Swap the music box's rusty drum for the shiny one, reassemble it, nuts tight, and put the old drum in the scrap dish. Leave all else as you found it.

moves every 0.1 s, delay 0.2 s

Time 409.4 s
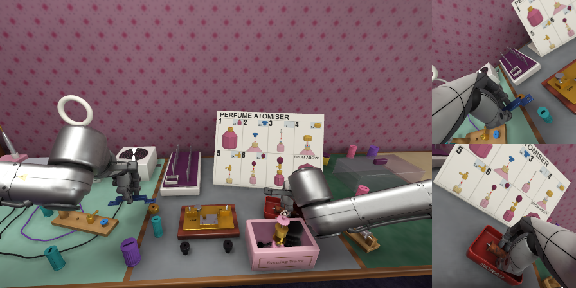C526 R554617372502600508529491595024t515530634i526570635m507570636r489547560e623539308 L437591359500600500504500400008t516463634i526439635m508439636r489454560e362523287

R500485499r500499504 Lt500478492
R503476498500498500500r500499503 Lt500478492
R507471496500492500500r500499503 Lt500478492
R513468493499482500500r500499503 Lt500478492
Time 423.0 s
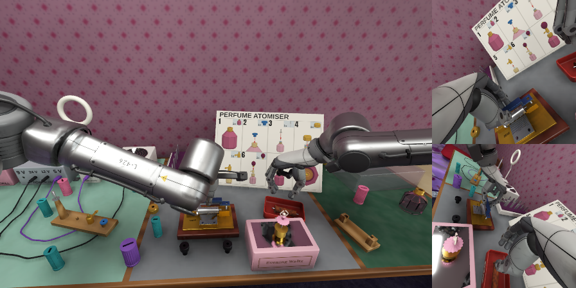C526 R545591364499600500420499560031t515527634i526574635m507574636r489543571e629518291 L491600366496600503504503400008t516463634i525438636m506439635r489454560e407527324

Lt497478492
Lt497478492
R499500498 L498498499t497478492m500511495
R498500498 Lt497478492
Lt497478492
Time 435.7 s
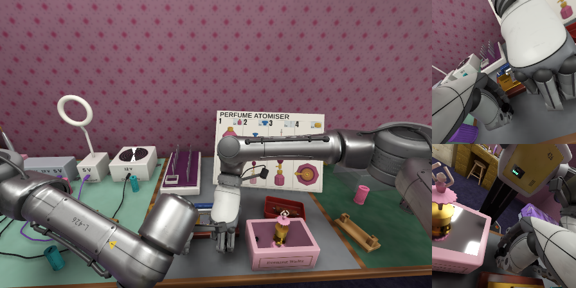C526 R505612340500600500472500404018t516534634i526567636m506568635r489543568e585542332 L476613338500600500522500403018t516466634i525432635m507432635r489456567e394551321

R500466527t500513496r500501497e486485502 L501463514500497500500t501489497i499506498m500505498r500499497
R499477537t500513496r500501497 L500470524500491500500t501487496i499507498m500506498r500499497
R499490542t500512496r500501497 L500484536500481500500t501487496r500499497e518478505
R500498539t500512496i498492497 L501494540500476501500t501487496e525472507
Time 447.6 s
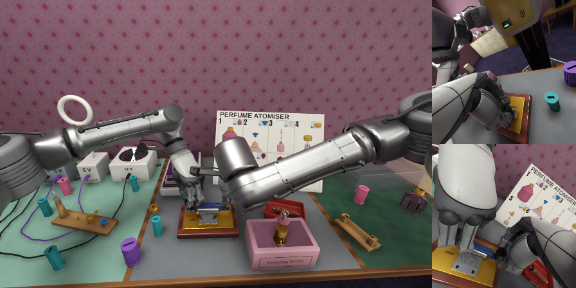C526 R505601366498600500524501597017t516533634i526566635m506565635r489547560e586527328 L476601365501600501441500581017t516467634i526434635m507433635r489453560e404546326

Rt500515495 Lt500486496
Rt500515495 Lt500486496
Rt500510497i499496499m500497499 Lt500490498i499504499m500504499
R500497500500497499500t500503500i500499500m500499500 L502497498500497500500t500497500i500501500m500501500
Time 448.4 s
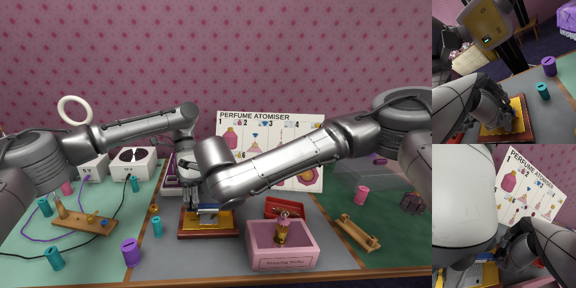C526 R505601366500600501545500590020t515531635i526567635m506567635r489547560e579527330 L476601365500600500460500592019t515468635i526433636m507432636r489453560e411546328

R501499498500445500500t500498500i500504500m500504500e546506481 L500498498500445499500t500503500i500497500m500496500
R502499499500444500500t499495500i500506500m500507500r500498503 L499499498500444499500t499505500i500493500m500494501r500502504
R502499499500446500500r500499505 L499499498500446499500t499505500r500503507e466474474
R501499499500451501500t500498500r500499506 L500499498501451499500t500502500m500497500r500503507
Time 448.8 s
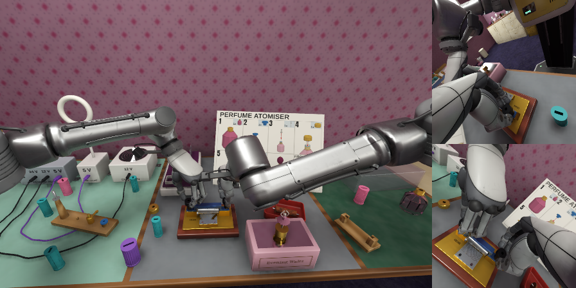C526 R504600366500600500476500597023t515530634i526570635m506569635r489547560e597529324 L476600365498600500410498544023t515470634i526432635m507431635r489453560e393541320

R501499500500457501500r500499506e501479492 L500499499501457499500r500501506e491461482
R501499501500461501500m501500500r500499505 L500499498501461499500t500499500r500500504
R501498501500464501500r500498504e491494503 L500499497500463499500r500500503e498483492
R499498500500465501500e498525510 L501499497500464499500e491513498
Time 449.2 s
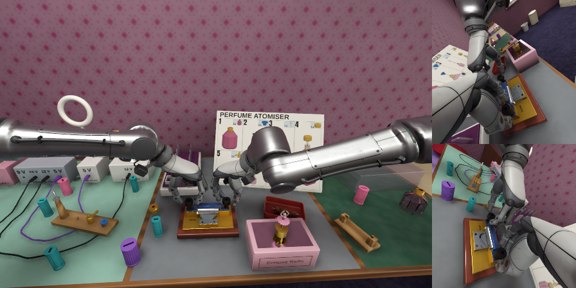C526 R505600366501600500418501557032t515526634i526574635m506575635r489545567e604524319 L476600365498600500403498474032t515474634i526426635m507425635r489457568e383527311

R498499499499462500500e499549516 L501500498501462499500
R500500499499454499500 L501500500501455500500
R501499499499448500500 L501499500501448500500
R500498498499445500500 L501499499501445500500
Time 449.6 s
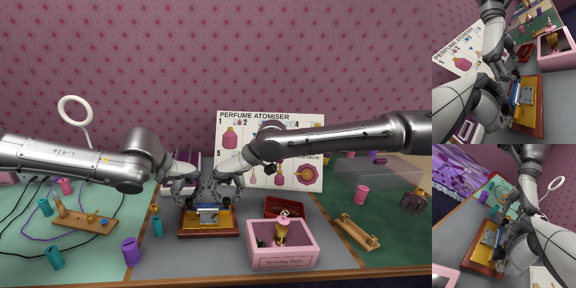C526 R505600367500600501400500508032t515526634i526574635m507575635r489543571e603531322 L476600365499600499430499428032t515474634i526426635m507425635r489457571e381527309

R500499498500444500500 L501499498501445500500
R500500498500444499500e446515522 L500499499500445501500e548498526
R500500498500449498500e446503517 L500499499500449502500e548490522
R500500498500462498500 L501500498500462502500e541488515
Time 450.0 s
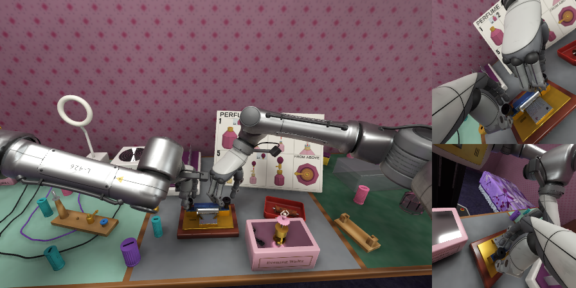C526 R505600366499600501423500436032t515527634i526574635m507575635r489543571e590544330 L476600365501600499499499400032t515474634i526426635m507425635r489457571e390530316

R500500499500476498500 L500501497500476502500
R501500499500488498500 L500500498500488502500
R500500499
hold
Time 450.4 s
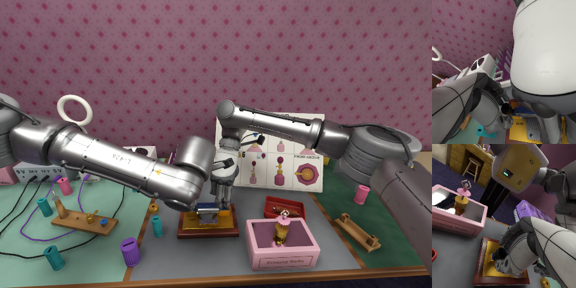C526 R505600366498600500469500405032t515527634i526574635m507575635r489543571e574545335 L476600364501600500553500415032t515474634i526426635m507425635r489457571e405527322

hold
Rt500502500i500498500m500497500 Lt500498500i499503500m500502500
Rt501506500i500495500m500495500 Lt501495500i499505500m500506500
Rt501505500i500492500m500495500 Lt501492500i500505500m500505500
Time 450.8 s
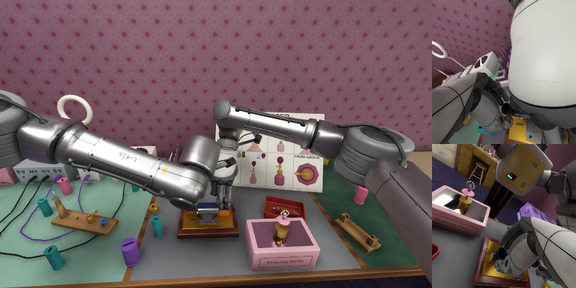C526 R505600366500600500472500404032t515527634i526574635m507575635r489543571e573546335 L476600365500600500556500417032t515474634i526426635m507425635r489457571e407526323

Rt501504500i500496500m500495500 Lt501496500i500505500m500505500
Rt501504500i500496500m500495500 Lt501497500i500505500m500505500
Rt500502499i500499499m500499499 Li500502499m500501499
Rt500506498i499497499m499498498r500501498 Lt500493498i499503498m500503498r500500498
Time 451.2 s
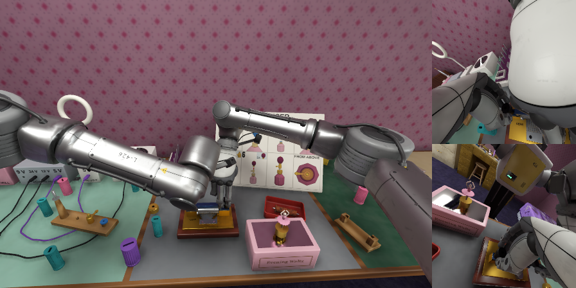C526 R505600366500600500472500404021t515531634i526568635m507569636r489543571e573546335 L476600365499600500556500417020t516468634i526431636m507431635r489457571e407526323

Rt500508498i499497499m499497498r500500497 Lt501487496i499505498m500504497r500500497
R500499499500502500500t500509498i499496499r500500497 L500499498500502500500t501487496i499506498m500505498r500500497
R500499499500509500500t500508498r500500497e504497499 L500499499500509500500t501487496i499507498m500506498r500500497
R500499498500520500500t500509498i499495499m500496499r500500497 L500499499500520500500t501488496r500500497
R500499498500537500500t500509498r500500497 L500499499500537499500t501488497r500500497e467504487
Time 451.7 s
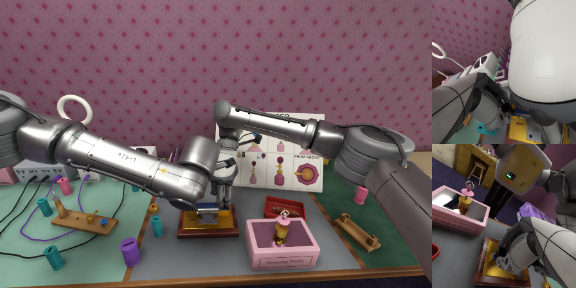C526 R505600366500600500470500405019t516533634i526568635m506567635r489543568e573546335 L476600364499600500554500416017t516466634i526432635m507432634r489457568e407526323

R500499499500550501500t500509498r500501497 L500499499500550499500t500488497r500499497
R501499499500555501500t500511497i499495499r500501497e549488481 L500499499500555499500t500488497r500499497
R501499499500556501500t500513496i499494498r500501497 L501499499500556499500t500488496r500499497
R501499499501555501500t500513496i499493498m500495498 L500499498500555499500t500488496e470499479
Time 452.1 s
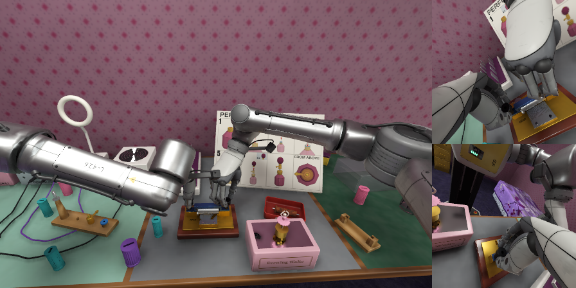C526 R505601366501600500423501436018t516533634i525567635m506567635r489544564e586543332 L476601364499600500500500400017t516466634i525432635m507433634r489456564e394528318

R501499500501553501500t500513496r500501498 L500499498500552499500t500488496r500499498
R500499499501546502500t500513496e513460482 L501499498499546499500t500488497e498479491
R500499499501539502500t500512497r500502499 L501499499499539499500t500489497r500499499
R500499498500536501500t500513497m500496499e503483492 L501499500500536499500t500489497r500499499e508494504
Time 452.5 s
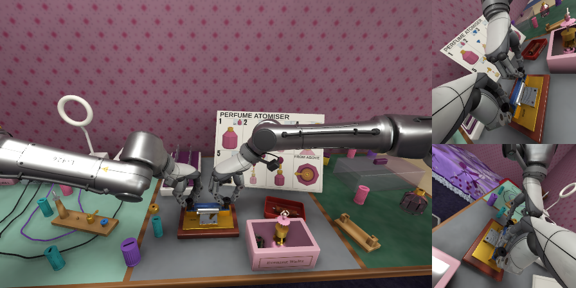C526 R505601366501600500400501508018t516533634i526567635m507567635r489545561e601532323 L476601365498600500430499428017t516466633i526432635m507432635r489455561e382527309

R500499498500538500500t500513496m500497499e508509498 L501499499500538500500t500488496e501526510
R500499498500540500500t500513496 L501499499499540500500t500488497m499505499e500548516
R499499499501544501500t500512496m500496498 L501499498499544500500t500487496
R499499499501550501500t499512496 L501498498499550500500t500487496m500504499
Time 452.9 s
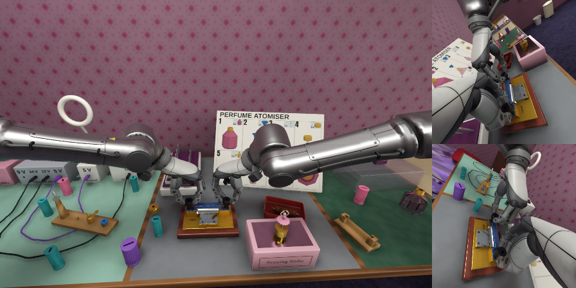C526 R505600366501600499419501558017t516534634i526567635m506567635r489547560e604524319 L476601365499600501403499475017t516467634i525433635m507433634r489454560e383525310

R499499499501554500500t499512497e471508519 L501499498499554500500t500487496i499506499
R499499499500556500500t499512497m500496499 L501499498499556500500t500487496
R499498499500557499500t499513496e450495522 L501499497499557501500t500487496i499505499e555516528
R499498499500557499500t499513496 L501499497499557501500t500487496e557505524
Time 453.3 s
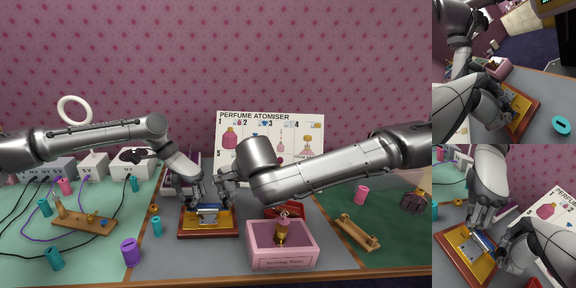C526 R505601366499600500477500597018t516533634i526567635m506566634r489547560e599530323 L476601365500600501411500545017t516467634i525433635m507433635r489454560e390542318

R499498499500548498500t499513496 L501498497499549501500t500487496
R499498499500527498500t499513496m500497499 L501498498499528502500t500486496
Rt499514496 Lt500486496
Rt499513496 Lt500486496
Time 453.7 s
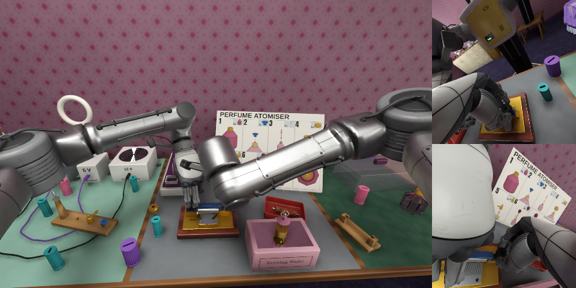C526 R505601366499600500547501588017t516533634i526566635m506566635r489547560e581528330 L476601365502600500463501593017t516467634i525433635m507434635r489454560e409545327

Rt499513496 Lt500486496
Rt499508498i499496499m500498499 L500498497500499501500t500492498i500503499m500502499
R500497499500497500500t500501500i500499500m500499500 L500497497500496501500t500499500i500501500m500501500e500498500
R500497499500487500500t500499500i500501500m500501500 L500497498500487501500t500501500i500499500m500499500e492497497
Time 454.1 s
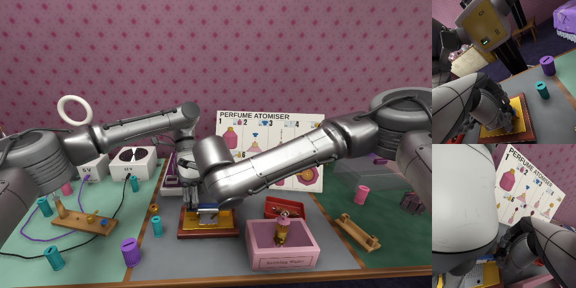C526 R505601366499600500550500587018t516533634i526567635m506566635r489547560e578528331 L476601365501600500466500594017t516467634i525433635m507434635r489454560e412546328

R500497499500468499500 L500497498500468501500
R500498499500453499500t500500499i500501500m500501500e542506486 L499498498500453501500i500498500m500498500e460493484
R501499499500446500500t500499500i500502500m500501500 L499498498500446500500t500500499m500498500
R501499499500445500500t499496500i500504500m500504500e546507480 L499498498501445500500t500503499i500496500m500496500e455484476
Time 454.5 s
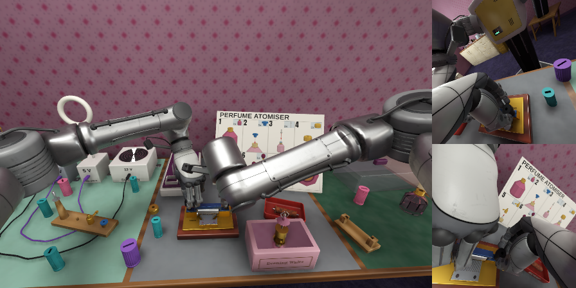C526 R504600366500600500521500598021t515531634i526568635m506568635r489547560e583528329 L477601365500600500438500579021t515470634i526432635m507433635r489454560e407545326

R502499499500444501500t499494500i500506500m500507500r500498504 L499499499501444499500t499505500i500495500m500494500r500502504
R501499499500447501500t499496500m500505500r500499505e527496484 L499499499501447499500t499504500i500495500r500503507e470471475
R501499500500453501500t500499500r500499506 L499499499500453499500t500501500r500503507
R501499500500458501500r500499506e499478493 L500499499501458499500t500499500r500501506e494461483
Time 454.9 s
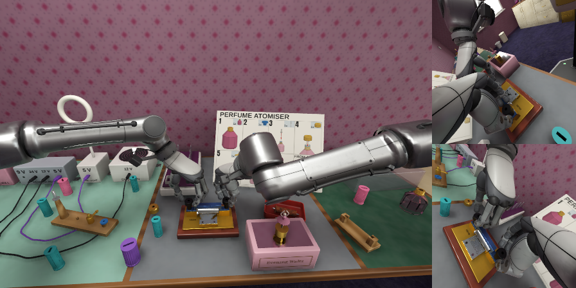C526 R505600366501600500445500583031t515526634i526573635m506573635r489546563e601529322 L476600365499600500401499511029t515473634i526427635m507428635r489455562e388537316

R501499501500461501500t500501500 L499500498501461499500r500500504
R501497502500464501500r500498504e493500505 L500498497500463500500r500499503e498485492
R499498500500464500500r500499502e499531512 L500499497500463500500e491514499
R499500499499460500500e496551518 L501500499501459500500r500500501
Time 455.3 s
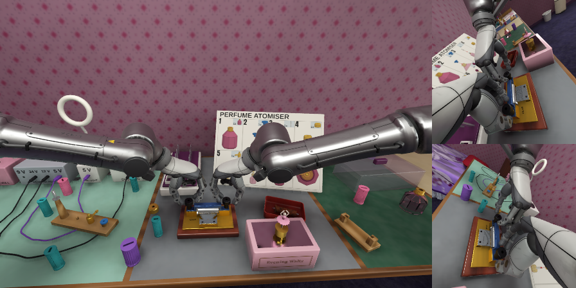C526 R505600366500600501407500537032t515526634i526574635m506574635r489544569e603522318 L476600365499600499412499453031t515473634i526425635m507426635r489457570e384522309

R500500499499452500500 L500500500502452500500
R500499498499446500500 L501499499502448500500
R500499497500444500500 L501499499501446500500
R500499498500445499500 L501499499501445501500e541497525
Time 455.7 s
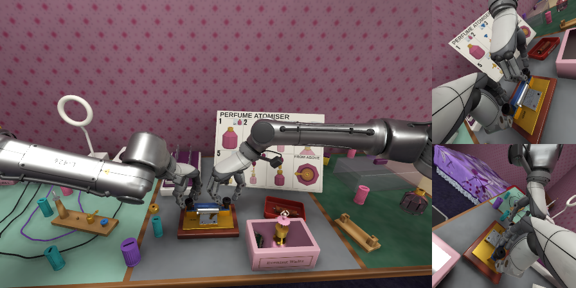C526 R505600366500600501403500476032t515526634i526574635m506574635r489543571e601537324 L476600364500600499457499410031t515473634i526425635m507426635r489457571e383527310

R500500499500445499500e444510521 L501499499500445501500
R500500499499452498500e448502515 L500499499500452502500
R500501498499466498500 L500500499500466502500e537492514
R500500498500480498500 L500500499500480502500
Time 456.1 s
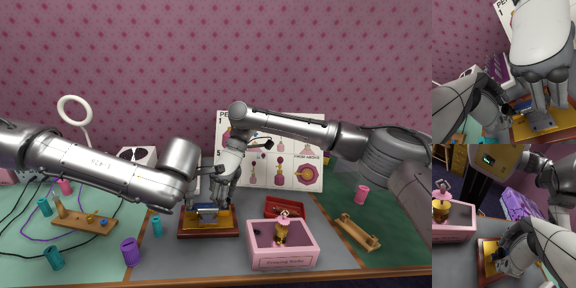C526 R504600366498600501448499414032t515526634i526574635m506574635r489543571e583545333 L476600365502600499533499405031t515473634i526425635m507426635r489457571e397527319

hold
hold
L500500498500500501500
hold
